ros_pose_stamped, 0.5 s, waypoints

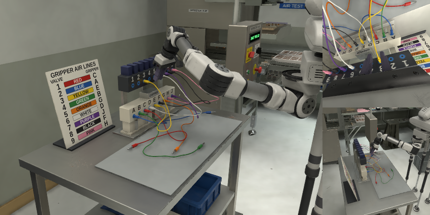R 827 -90 281, 42 -14 -90, 31 95 -1, 23. Base. Camera 347 1189 652, 32 -88 -35, -94 -34 0
pose: {position: {x: 0.8269, y: -0.0898, z: 0.2808}, orientation: {x: 0.152, y: 0.962, z: -0.039, w: 0.223}}
gripper: {position: 0.0226}
base: {forward: 0.0000, left: 0.0000, turn_left: 0.000}

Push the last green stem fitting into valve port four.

pose: {position: {x: 0.7172, y: -0.0401, z: 0.1926}, orientation: {x: 0.457, y: 0.861, z: -0.101, w: 0.200}}
gripper: {position: 0.0190}
